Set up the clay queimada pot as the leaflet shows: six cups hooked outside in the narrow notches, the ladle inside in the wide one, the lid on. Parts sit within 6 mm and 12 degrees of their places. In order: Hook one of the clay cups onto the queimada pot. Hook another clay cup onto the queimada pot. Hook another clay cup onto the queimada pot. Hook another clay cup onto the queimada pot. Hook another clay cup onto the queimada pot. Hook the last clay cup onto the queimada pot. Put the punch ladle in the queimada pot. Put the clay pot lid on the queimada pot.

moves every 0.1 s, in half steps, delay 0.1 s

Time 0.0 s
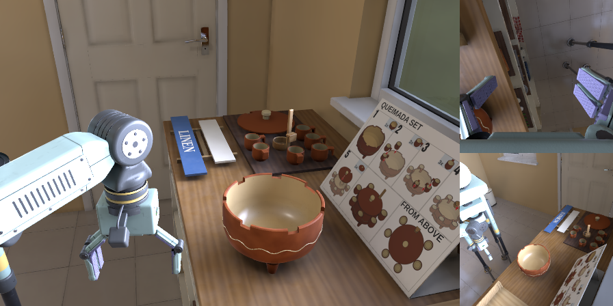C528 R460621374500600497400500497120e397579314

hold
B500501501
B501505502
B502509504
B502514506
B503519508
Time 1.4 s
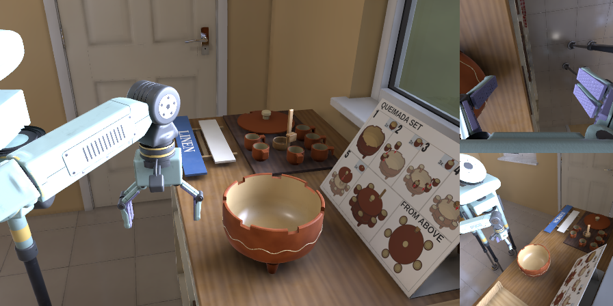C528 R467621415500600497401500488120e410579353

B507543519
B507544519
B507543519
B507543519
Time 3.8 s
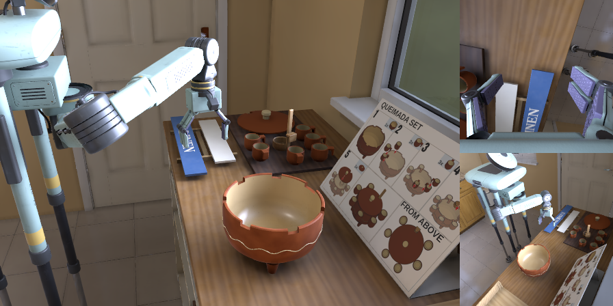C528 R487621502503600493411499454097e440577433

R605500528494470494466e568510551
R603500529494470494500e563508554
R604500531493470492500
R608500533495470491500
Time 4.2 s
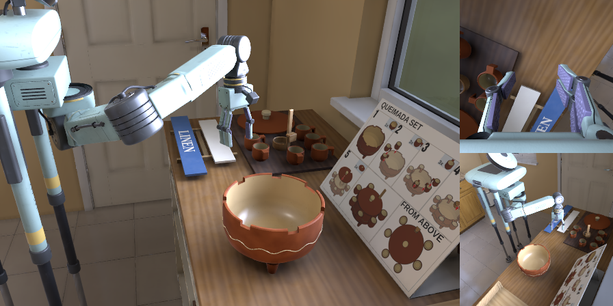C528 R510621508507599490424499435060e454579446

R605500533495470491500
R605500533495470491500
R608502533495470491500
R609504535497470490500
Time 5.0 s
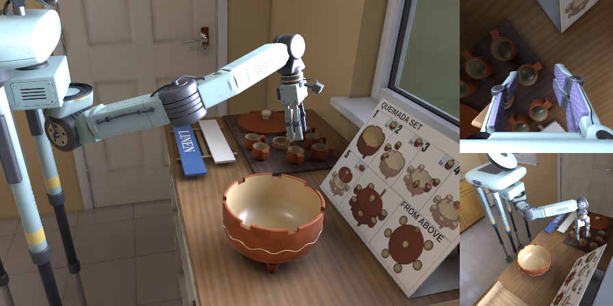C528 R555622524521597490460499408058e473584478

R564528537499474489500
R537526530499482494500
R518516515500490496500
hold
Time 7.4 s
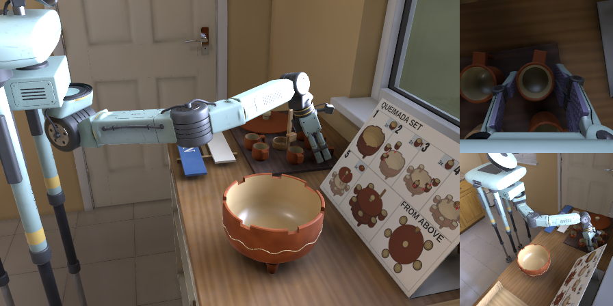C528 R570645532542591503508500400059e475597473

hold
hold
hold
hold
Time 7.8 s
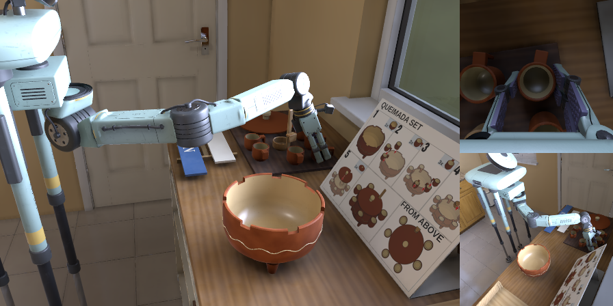C528 R570645532542591503508500400052e475597473

R500500500500500500492
hold
hold
R499478498
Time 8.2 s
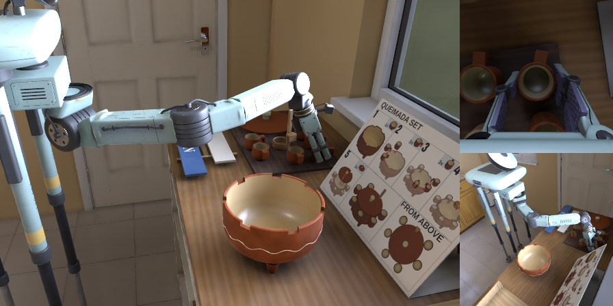C528 R570645532542591503508500400052e475597473

R499456498
R495442491500506500500
R491444484500514500500
R484450472500524500500
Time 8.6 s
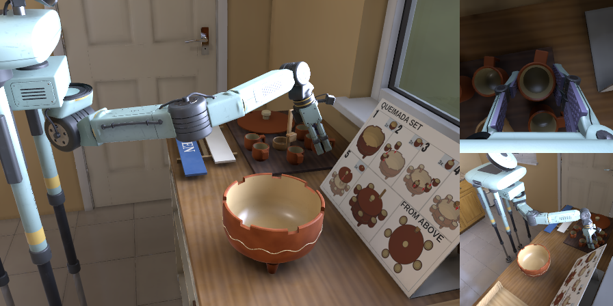C528 R569634531542591501503500400052e474592473

R477454463500532500500
R474458457500536500500
R472460454500536500500
R471464452498536501500
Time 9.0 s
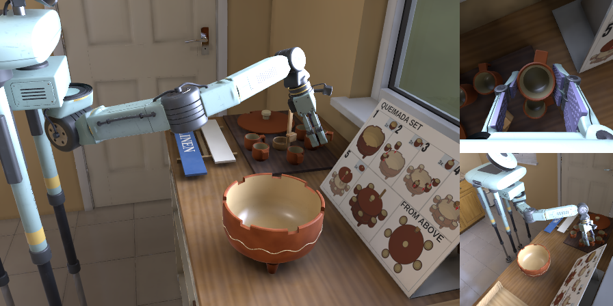C528 R564625522542591491477501403052e471585469

R471466452498538501500e488480486
R471470452501538502500
R471474452501536502500
R470476450498536501500
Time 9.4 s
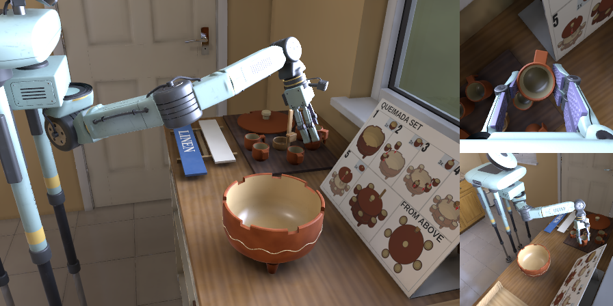C528 R557618511537591480451501413052e467580465

R467480450498538501500
R468486447500538500500
R467490445500536500500
R467494445499536503500
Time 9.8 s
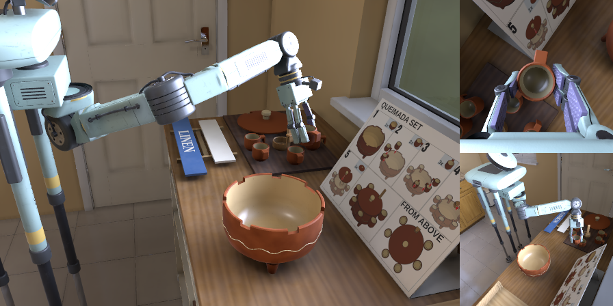C528 R550615499530591470429501430052e463577461

R465498446501536502500
R464500444500536500500
R464500444498536501500
R464500444499538503500
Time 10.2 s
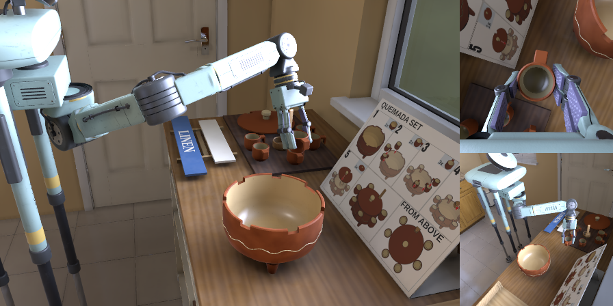C528 R542615487521591463412501452052e459575455

R463500443501538502500
R465498442500536500500
R465498442500536500500
R465500446498536501500
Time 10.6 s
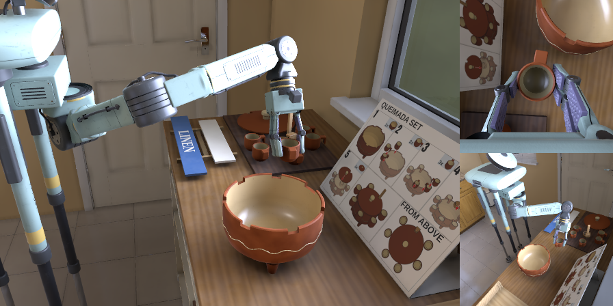C528 R534615474510591459402501478052e455574450

R467500450498534501500
R473500460500526500500
R482500471501518502500
R492500486501510502500
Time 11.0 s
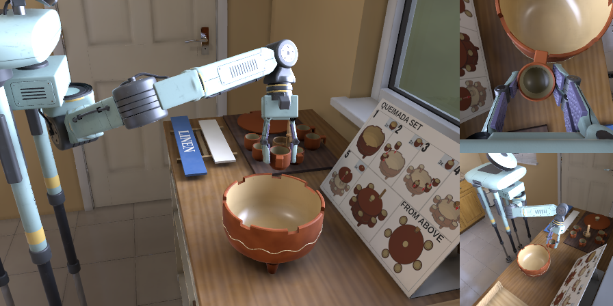C528 R529615466501591458400500498052e451573446

hold
hold
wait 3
R499504498
R500508496
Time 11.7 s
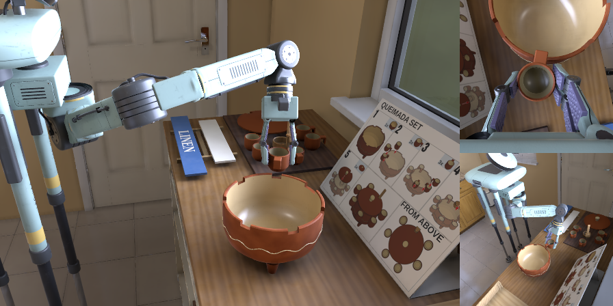C528 R529615465500591459400500500052e451574446

R499510494
R499508494
R499508494
R500510496
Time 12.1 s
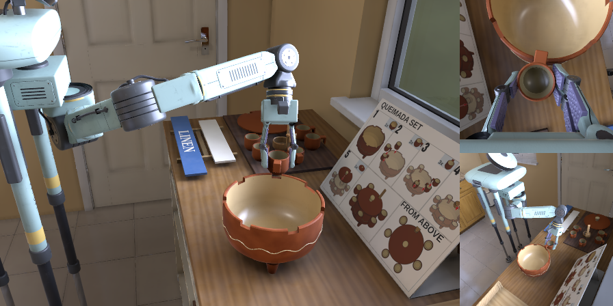C528 R528617464500591459400500500052e451574445

R500510496
R500510496
R500510496
R499510498
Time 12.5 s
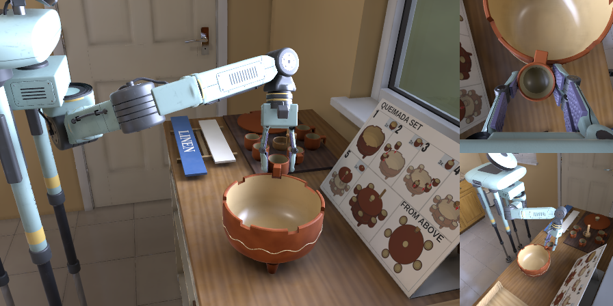C528 R528619463500591458400500500052e451575444

R500500500
hold
hold
hold
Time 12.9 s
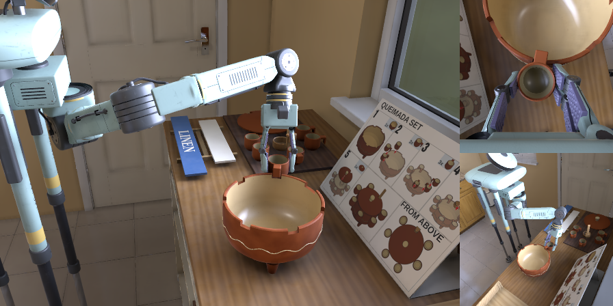C528 R528619463500591458400500500052e451575444

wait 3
R501504497
R501510497498498501500
R501514497
R502500499502500499500
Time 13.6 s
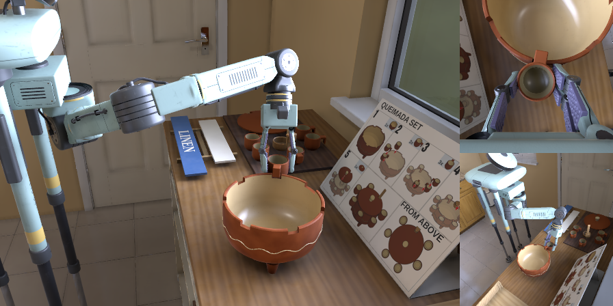C528 R528619463499590457400499499052e451575444

R503498498
hold
hold
hold
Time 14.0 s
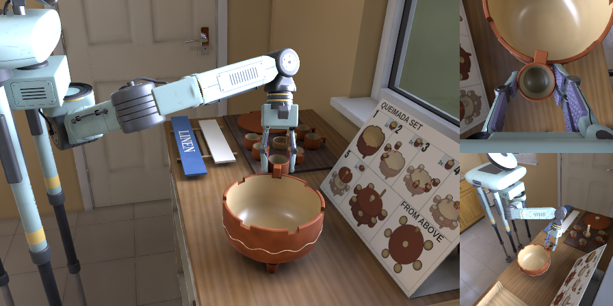C528 R528619463500591458400500500052e451575444

hold
R502494499499500498500
R502488499
R500490500
hold
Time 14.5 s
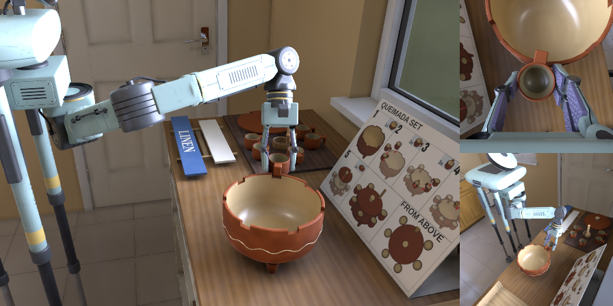C528 R529617463500591458400500500052e451574444

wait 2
R500504500
R500508500
R500510500
R500512500
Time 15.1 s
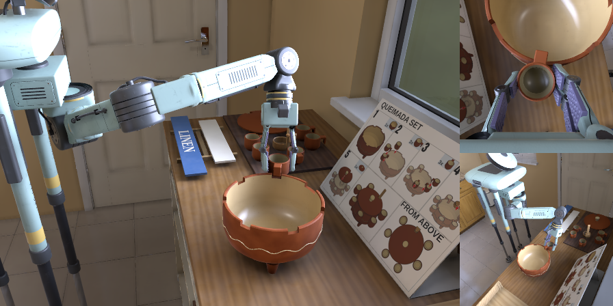C528 R529618463500591458400500500052e451575444

R500512500
R500500500
hold
hold
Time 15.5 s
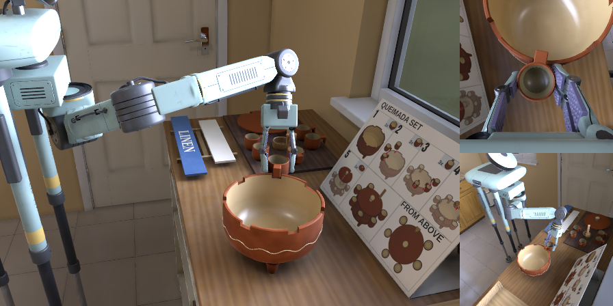C528 R529619463500591458400500500052e451575444

hold
hold
hold
R500500500500502500500
R502500499498508501500
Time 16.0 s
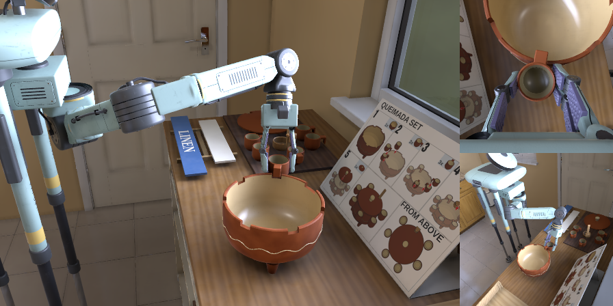C528 R529619463500591458400500500052e451575444

R504500500498512501500
R504500500500516500500
R503502501500516500500
R502506499
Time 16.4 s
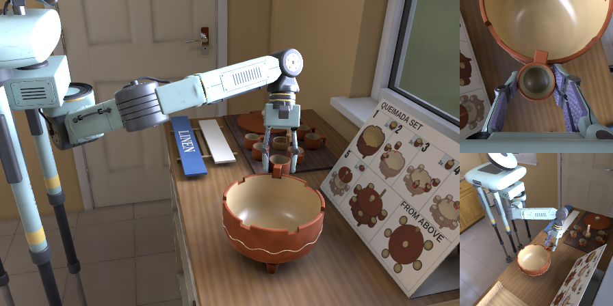C528 R529619463496591458401500510052e453575447

R500510500
R500512500
R500510500
R500510500
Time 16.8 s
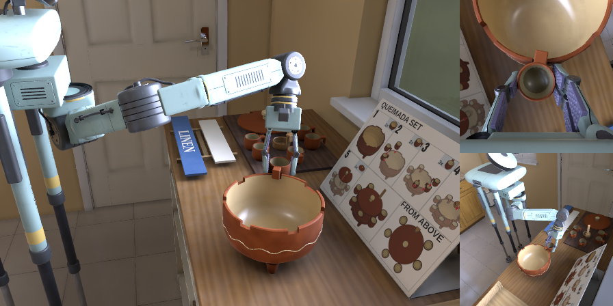C528 R529621463495590458401500512052e454576446

R500512500
R500512500500502500500
R500510500
R500510500
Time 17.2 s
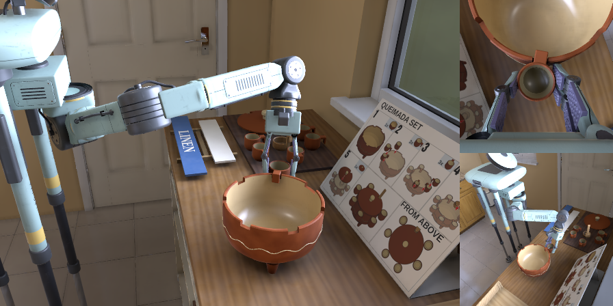C528 R529624463494590458401500513052e454577446

R500510500
R500506500
hold
hold
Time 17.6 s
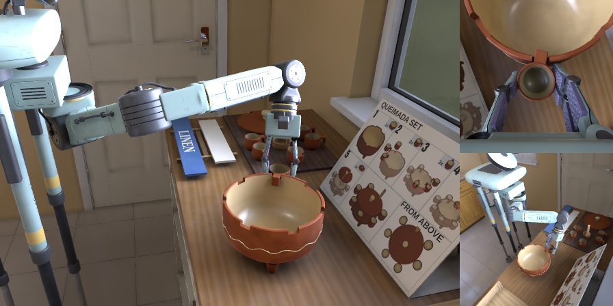C528 R529625463494590458401500513052e454578446

R500500500500500500510
hold
hold
hold
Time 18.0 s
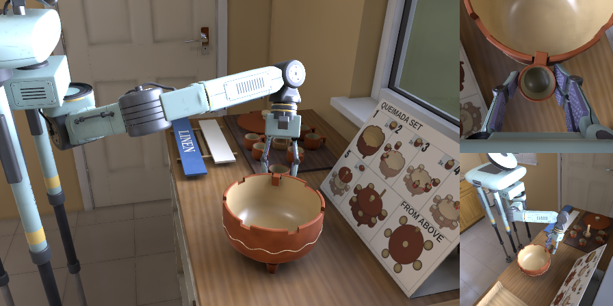C528 R529625463494590458401500513062e454578446

hold
hold
R500480504
R500458509
R502446515500498500500
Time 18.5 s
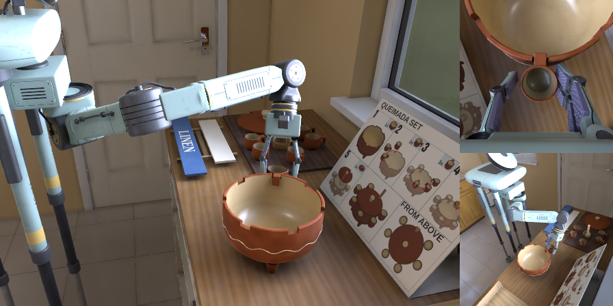C528 R529622463494590458401500513062e454576447

R506446524500494500497
R522466547502486499500
R538490575504476500500
R548502590503468501500
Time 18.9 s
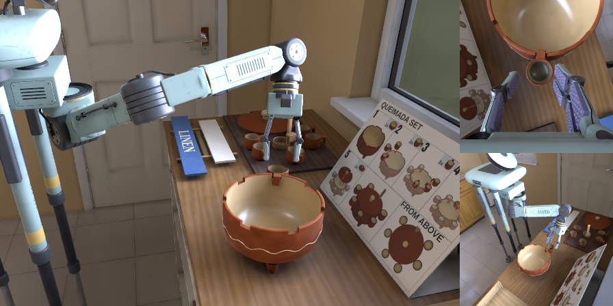C528 R533613471498591459400500505059e458573454

R549502592503466501500
R548500594504466500500
R550500593503468498500
R550500593503468498500
